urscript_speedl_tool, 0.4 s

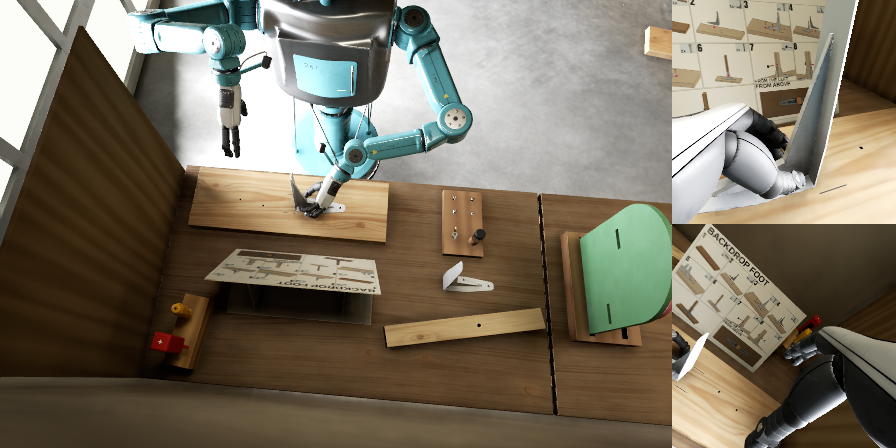R -233 952 575, 0 100 0, -14 0 -99, 96, tips 15 -12 123, 21 106 124, 4 106 125. L -86 1233 504, -67 74 3, 5 1 100, 25, tips 15 -27 125, 22 -66 126, 4 -66 126. Base. Camera 1294, 1 94 33, 100 -1 0

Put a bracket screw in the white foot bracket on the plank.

speedl(in_tool([0.000, 0.000, 0.000, 0.00, 0.00, 0.00]), a=5) # right
rq_move(0) # right
set_thumb([0.000, 0.000, 0.000]) # right
set_index([0.000, 0.000, 0.000]) # right
set_middle([0.000, 0.000, 0.000]) # right
speedl(in_tool([0.032, -0.002, -0.161, 0.00, 0.00, 0.00]), a=5) # left
rq_move(190) # left
set_thumb([0.000, 0.000, 0.000]) # left
set_index([0.000, 0.000, 0.000]) # left
set_middle([0.000, 0.000, 0.000]) # left
set_base([0.000, 0.000, 0.000])
